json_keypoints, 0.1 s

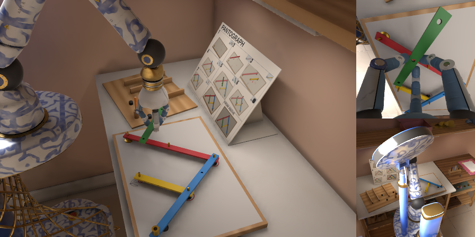R 451 -95 103, -1 7 -100, 80 -60 -5, 21, tips 0 -23 147, 14 8 146, -14 9 146. Base. Camera 304 -838 705, 23 76 -61, 95 -30 -2
{"arm": {"points": [453.1, -102.8, 223.1, 435.0, -82.6, 104.4, 467.8, -107.3, 102.3], "thumb": [0.0, -23.0, 147.2], "index": [14.0, 8.5, 146.1], "middle": [-13.7, 8.6, 146.1]}, "base": [0.0, 0.0, 0.000]}

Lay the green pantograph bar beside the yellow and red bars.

{"arm": {"points": [447.6, -156.9, 222.8, 435.7, -138.7, 104.0, 454.5, -156.6, 102.3], "thumb": [0.0, -15.0, 143.8], "index": [13.6, 2.9, 144.9], "middle": [-13.4, 3.0, 145.0]}, "base": [-0.2, 0.0, 0.000]}
